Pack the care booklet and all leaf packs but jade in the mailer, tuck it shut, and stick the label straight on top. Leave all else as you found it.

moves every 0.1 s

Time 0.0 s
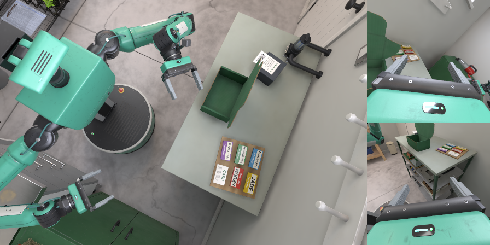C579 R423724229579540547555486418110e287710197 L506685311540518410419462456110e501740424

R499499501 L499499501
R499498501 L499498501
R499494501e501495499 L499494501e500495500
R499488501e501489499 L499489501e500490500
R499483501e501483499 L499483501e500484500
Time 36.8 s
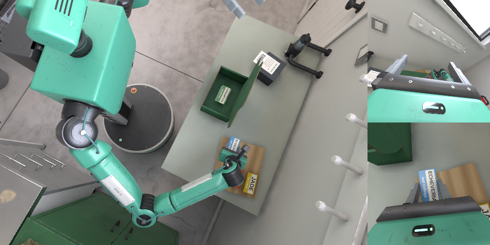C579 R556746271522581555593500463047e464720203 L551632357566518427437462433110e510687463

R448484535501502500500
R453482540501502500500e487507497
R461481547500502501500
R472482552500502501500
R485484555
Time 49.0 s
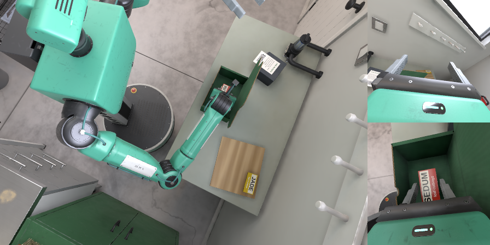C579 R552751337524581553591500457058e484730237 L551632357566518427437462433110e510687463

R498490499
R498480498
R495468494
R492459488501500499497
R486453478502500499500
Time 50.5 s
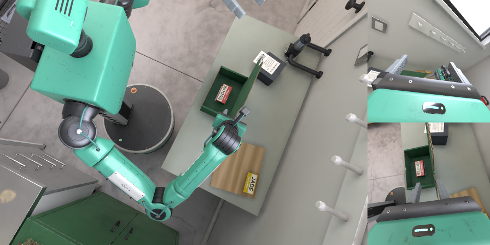C579 R551708298528577558590500457042e479712211 L551632357566518427437462433110e510687463

R517523512500500499500
R512522514
R507516510
R502508506
R500502502
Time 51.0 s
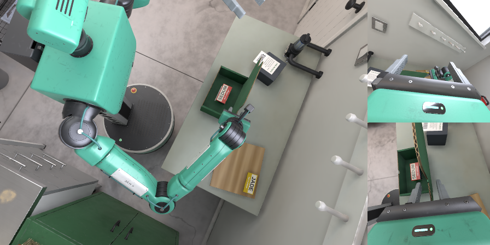C579 R557717304528577558590499457040e481716215 L551632357566518427437462433110e510687463

hold
R499499499
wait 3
L501497499499500499500
L507494498497500499500
L513490498496499498500e502501498
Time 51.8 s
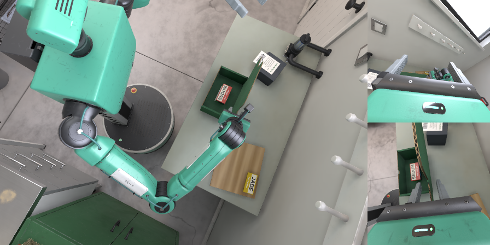C579 R557717304528577558590499457040e481716215 L553631357567515427436460434110e511687462

L519486498494498496500e502498497
L524483498492498495500e503501496
L530481498491498494500e505502493
L535479499491497492500e505502494
L540479500490496491500e506502492
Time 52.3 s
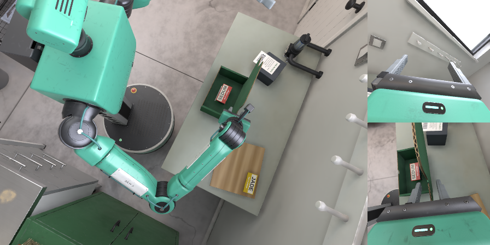C579 R557717304528577558590499457040e481716215 L569622357570497429435459437110e512687460

L543479502490496489500e506504492
L545481503490496487500e506504491
L547483504491495485500e507503490
L548487504493495484500e508502489
L547492503496496482500e509503487
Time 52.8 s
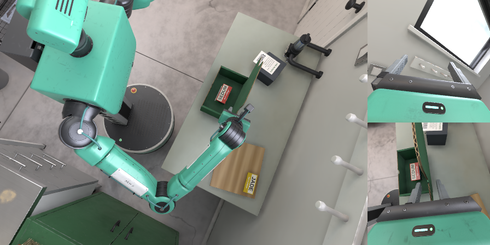C579 R557717304528577558590499457040e481716215 L594614359571470436429467437110e516688456

L544499501498496481500e509504486
L541506499501497480500e510504484
L536512495504498479500e509503485
L530517493506500479500
L522521488509503479500
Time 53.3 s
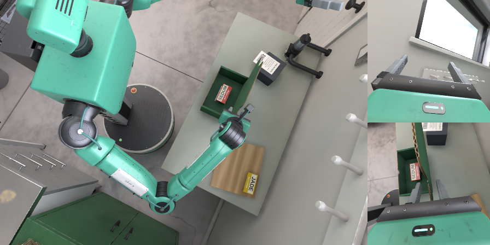C579 R557717304528577558590499457040e481716215 L614620357557450434424499435110e520689450

L515521486510506480500e511498483
L508521483512509481500e512496481
L503525481514512484500e512493481
L499529482517514486500e511490482
L496538484520516489500e511489482
